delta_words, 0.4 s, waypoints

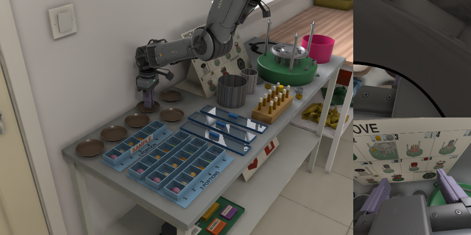R 252 483 1504, -34 87 35, 53 -12 84, 94. L -112 721 1246, -1 100 1, 38 0 92, 14. Base. Camera 739, 0 53 84, 100 0 0

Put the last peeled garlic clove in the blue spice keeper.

R right 0 L right 2 up 15 near 2 tipaway 0 close 2 B500500500
